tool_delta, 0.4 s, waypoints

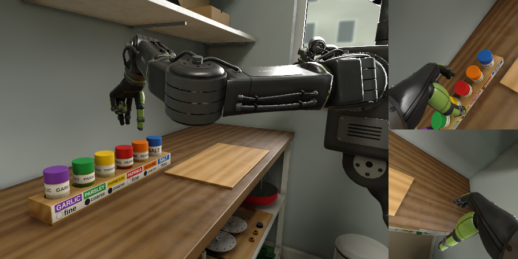R 426 78 1245, 1 100 0, -70 0 71, 96, tips 15 -12 123, 21 106 124, 4 106 125, -13 107 122, -28 104 102. L -176 146 771, 0 100 0, 63 0 -78, 80, tips 15 1 124, 24 -94 126, 6 -95 125, -10 -41 65, -22 -39 59. Base. Camera 333, 0 21 98, 100 -2 0

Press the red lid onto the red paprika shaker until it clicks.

R500500500 L513531483500500500499t500500500i500499500m500500500r500500500l501500500
